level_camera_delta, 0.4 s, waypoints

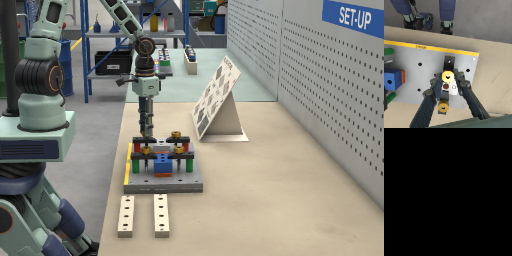R -148 518 1688, 1 100 0, -46 0 89, 30. Base. Camera 630, 0 29 96, 100 -1 0

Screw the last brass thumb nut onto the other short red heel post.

R500499500500472500511 B500500500
